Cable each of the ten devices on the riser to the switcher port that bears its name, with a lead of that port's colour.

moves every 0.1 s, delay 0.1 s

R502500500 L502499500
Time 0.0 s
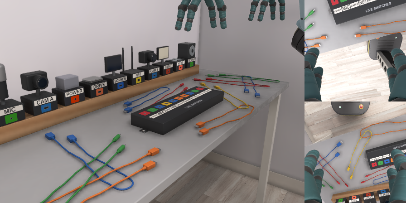C519 R601511514500600500419500442112t519434631i519566631m481566631r481434631e672472538 L533514449500600500581500559112t519566631i519434631m481434631r481566631e575478387

L502500501
L504502504503501498500
L507505510508503495500e496506497
L512509518515505490500e494510494
R501499499 L517511527522507485500e491515492
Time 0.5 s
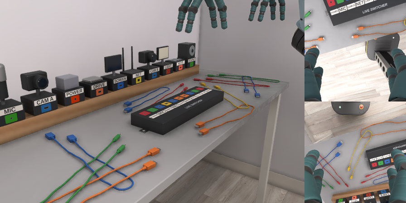C519 R601511514500600500419500442112t519434631i519566631m481566631r481434631e672472538 L535516452505600506582493557112t519566631i519434631m481434631r481566631e574479387

L523510537529508480500e487521490
L529506547536509476500e483527490
L534497556542508471500e480532490
L537485562548506466500e477537491
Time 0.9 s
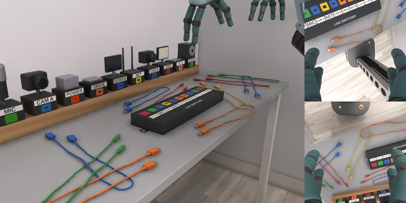C519 R601511513500600500419500442112t519434631i519566631m481566631r481434631e672472538 L543518465529588537581456540112t519566631i519434631m481434631r481566631e570486384

L536470565553503461500e474542493
L530454565555499456500e471546497
L520442562555495450500e469549502
L506435558551490444500
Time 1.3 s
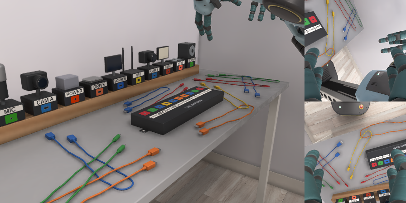C519 R601511513500600500419500442112t519434631i519566631m481566631r481434631e672472538 L554506487558535573551414501112t519566631i519434631m481434631r481566631e561499382

L491438556543486439500
L477450557531484434500
L471472563517485430500
L474501572500487429500
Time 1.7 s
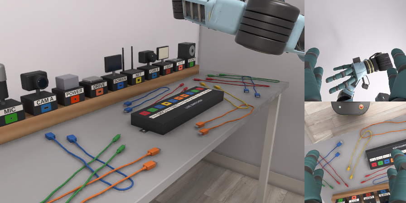C519 R601511513500600500419500442112t519434631i519566631m481566631r481434631e672472538 L550488502550472582499405468112t519566631i519434631m481434631r481566631e553511386

L486531580483491432500e468537544
Re499499500 L504558580468496439500e475527543
L523580571454501449500e481518538
Re499501500 L543592555444508459500e485507533
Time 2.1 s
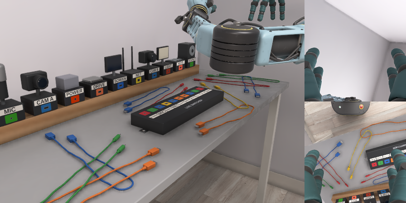C519 R601511514500600500419500442112t519434631i519566631m481566631r481434631e672472538 L544497526515461591438425478112t519566631i519434631m481434631r481566631e543523399

Re499501501 L556590536438514470500e487498532
Re499502501 L559577519438517480500e488489534
Re499502499 L553561504440517490500e489479536
L543548490443515497500e492470536
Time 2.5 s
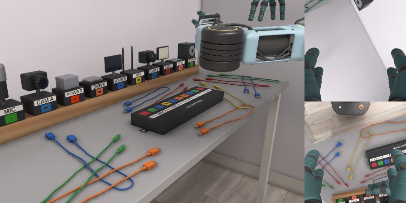C519 R601511513500600500419500442112t519434631i519566631m481566631r481434631e672472538 L561527539525523594417455533112t519566631i519434631m481434631r481566631e538523412

L530538477445510503500e495464533
L517529466447506508500e498462528
L506520458450502511500e502458525
L497511453453499514500e505457521
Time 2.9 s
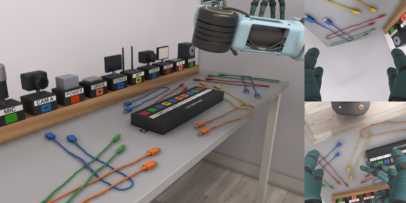C519 R601511514500600500419500442112t519434631i519566631m481566631r481434631e672472538 L568539530531570564423479560112t519566631i519434631m481434631r481566631e537512421

L490502450457496515500e508458515
L486494449461494515500e511459512
L484488451465493515500e512462509
L484484454469492514500e512466507
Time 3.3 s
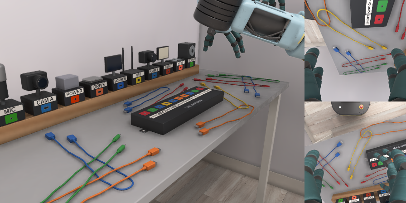C519 R601511514500600500419500442112t519434631i519566631m481566631r481434631e672472538 L565540516519593533422493562112t519566631i519434631m481434631r481566631e539502424

L486482460474492513500e512470505
L488483466479493511500e511476503
L491485474484494509500e509482502
L494489481489495506500e506488502
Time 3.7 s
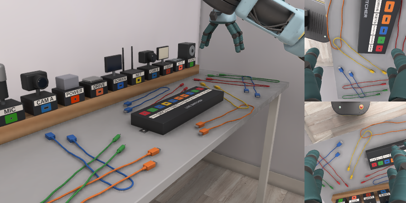C519 R601511514500600500419500442112t519434631i519566631m481566631r481434631e672472538 L560535503505600507418500557112t519566631i519434631m481434631r481566631e542493424

L497493489494497504500e504492502
hold
hold
L501499500
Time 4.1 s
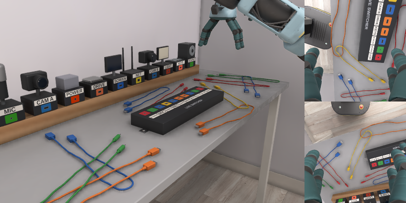C519 R601511514500600500419500442112t519434631i519566631m481566631r481434631e672472538 L559533499500600500416500554112t519566631i519434631m481434631r481566631e544489424

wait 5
L503499500
hold
hold
hold
R503502501500501500500t500501500i500499500m500499500r500501500
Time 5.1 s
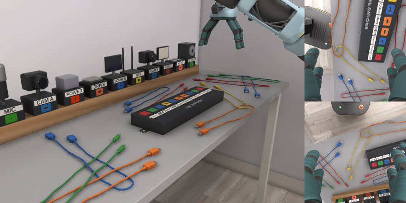C519 R601511514500600500419500442112t519434631i519566631m481566631r481434631e672472538 L559533499500600500416500554112t519566631i519434631m481434631r481566631e544489425

R507512507500506500500t500512500i500488500m500488500r500512500
R512524514500514500500
R517537521500529501500t500511499i500489499m500489499r500511499e522503517
R521545525500542500500t500511499i500490499m500490499r500510499e526502517
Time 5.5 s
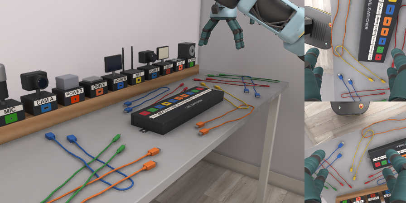C519 R603516516500600500414500448094t519445631i519556632m481556632r481444632e674473540 L559533499500600500416500554112t519566631i519434631m481434631r481566631e544489425

R522548526500544500500t500512500i500489500m500489500r500511500e527502516
R521544524500538500500t500513500i500488500m500488500r500512500
R516531517500525500500t500513500i500488500m500488500r500512500
R510517509t500512500i500488500m500488500r500512500
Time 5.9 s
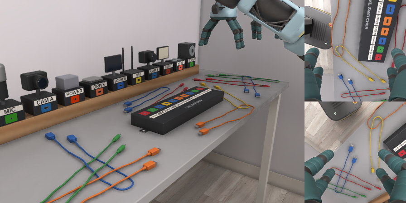C519 R609531524500600500400500493063t519462631i519541631m481541631r481459631e683474546 L559533499500600500416500554112t519566631i519434631m481434631r481566631e544489425

Rt500512500i500488500m500488500r500512500 L501499499
Rt500512500i500488500m500488500r500512500
R501500500t500510500i500488500m500488500r500512500
Rt500505500i500490500m500490500r500510500
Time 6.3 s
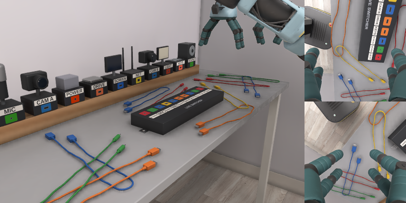C519 R610533525500600500400500497038t519475631i519529631m481529631r481471631e684474547 L559533499500600500416500554112t519566631i519434631m481434631r481566631e544489424

Rt500503500i500495500m500495500r500505500
Rt500503499i500496499m500496499r500504499
Rt500510497i500487496m500487496r500513496
R502499499t500503500i500494499m500494499r500506499
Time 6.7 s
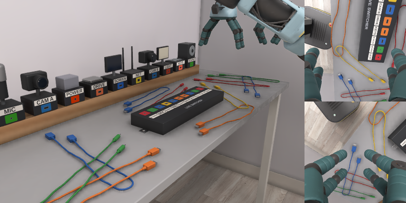C519 R610533526500600500400500497025t519480630i519521631m481521631r481479631e684474547 L559533499500600500416500554112t519566631i519434631m481434631r481566631e544489424

Rt500497501i500501501m500501501r500499501
hold
hold
hold
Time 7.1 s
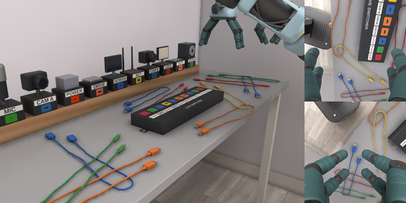C519 R610533525500600500400500497023t519480631i519519631m481519631r481481631e684474547 L559533499500600500416500554112t519566631i519434631m481434631r481566631e544489424

hold
B503501502
B512505506
B524510513
B536515520
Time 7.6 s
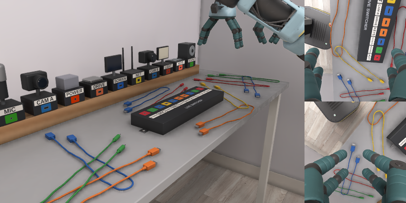C519 R608532526499600500400499496024t519480631i519520631m481520631r481480631e682474548 L557532499500600500415499553112t519566631i519434631m481434631r481566631e543489425

B545519525
B551521528
R500500500 B552522528
B549521527
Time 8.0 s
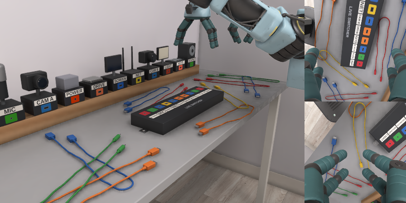C519 R580533534500600500401500488024t519480631i519520631m481520631r481480631e652474562 L531533503500600500411500546112t519566631i519434631m481434631r481566631e524489427

B542518524
B533513519
B521508512
hold
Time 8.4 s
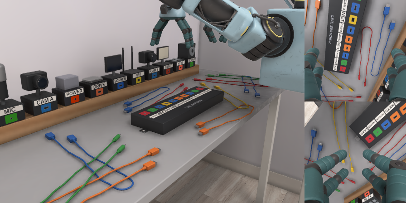C519 R562533537500600500402500482024t519480631i519520631m481520631r481480631e632474569 L515533503500600500409500541112t519566631i519434631m481434631r481566631e512489427

hold
hold
hold
hold
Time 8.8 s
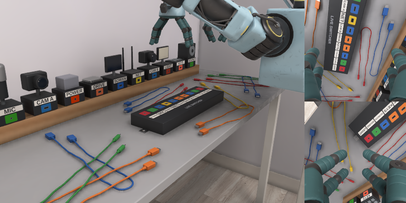C519 R563533537500600500402500482024t519480631i519520631m481520631r481480631e632474569 L516532502500600500409500541112t519566631i519434631m481434631r481566631e512489427

hold
hold
hold
hold
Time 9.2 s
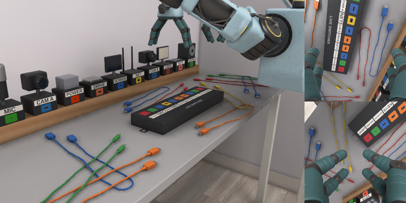C519 R562533537500600500402500482024t519480631i519520631m481520631r481480631e632474569 L515533503500600500409500541112t519566631i519434631m481434631r481566631e512489427

hold
hold
R503509502 L506507513t500493500i500507500m500507500r500493500
R505518505500502500500 L511514527t500488500i500512500m500512500r500488500
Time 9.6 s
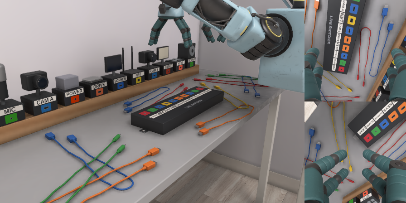C519 R562533537500600500402500482024t519480631i519520631m481520631r481480631e632474569 L515533503500600500409500541112t519566631i519434631m481434631r481566631e512489427

R507531509500507500500 L517524544t500489500i500512500m500512500r500488500
R509541513500512500500e503508510 L520530556t500489500i500511500m500511500r500489500e500490556
R509548515500518500500e503508509 L523535563t500489500i500511500m500511500r500489500e503492564
R510552515500523500500e502508508 L524537566t500489500i500511500m500511500r500489500e506496568
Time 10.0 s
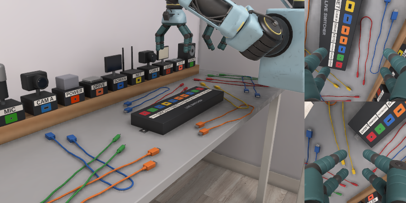C519 R564543540500600500401500490024t519480631i519520631m481520631r481480631e632476572 L520540516500600499409500541086t519551631i519448631m481448631r481552631e512487438

R510553514500527500500e500508507 L525538566t500489500i500511500m500511500r500489500e509503570
R510553514500528501500e498508507 L524540565t500489500i500511500m500511500r500489500e512510570
R510552514500527501500e496509506 L524544563t500489500i500511500m500511500r500489500e514516567
R510550514500525500500e494510506 L522549558t500488500i500511500m500511500r500489500e515522563
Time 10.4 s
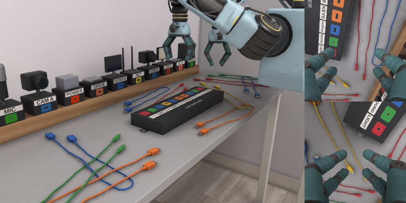C519 R567560545500600500402500518024t519480631i519520631m481520631r481480631e632479574 L527552537500600499409501541059t519537631i519461632m481461632r481539632e514487460

R509544512500520500500e493510505 L519552550t500488500i500512500m500512500r500488500e514527555
R507537509500515500500 L515553540t500489500i500512500m500512500r500488500e512529545
R505529506 L511546528t500494499i500506499m500506499r500494499e509526533
R504522504501505501500 L508537517t500497499i500506499m500506499r500494499e507519523
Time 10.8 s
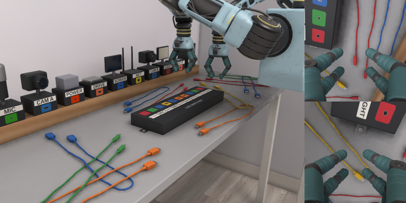C519 R569573549500600500408501538024t519480631i519520631m481520631r481480631e631481576 L532568552500600499409501541032t519522631i519474632m481474632r481526632e519494478

R503513502 L505523509t500496499i500506499m500506499r500494499e504512513
Lt500491497i500514496m500514496r500486496
R501502499500500500500 Lt500497500i500505499m500505499r500495499
Lt500503501i500498501m500498501r500502501
